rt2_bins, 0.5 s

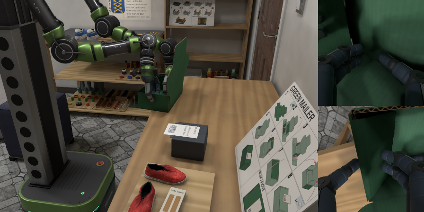R 562 -99 866, 18 10 -98, 14 98 12, 32, tips 0 -25 146, 12 24 146, -12 24 146. L 621 -2 831, 3 -68 -73, 24 72 -65, 26, tips 0 22 145, 12 -21 146, -12 -21 147. Base. Camera 795 -1217 1378, -17 88 -44, 98 18 -1

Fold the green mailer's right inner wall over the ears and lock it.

0 128 129 111 118 129 126 194 128 129 127 128 128 128 128 128 128 128 128 128 128 128 128 138 128 128 128 128 128 128 128 128 128 128 128 128
